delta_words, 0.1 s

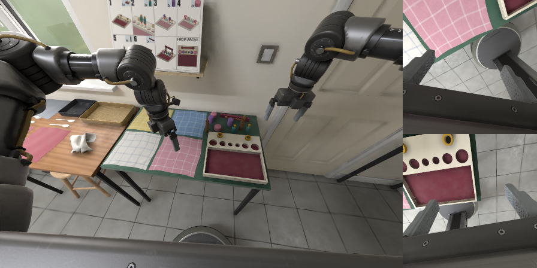R 331 371 418, 0 100 0, 100 0 -5, 110. L -133 424 342, 8 100 -6, 65 -10 -75, 110. Base. Head 3 49. Camera 1446, 0 75 66, 100 0 0

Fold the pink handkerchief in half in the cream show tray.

R right 0 L left 12 down 13 away 22 tipnear 1 ccw 24 tipleft 2 B500500500
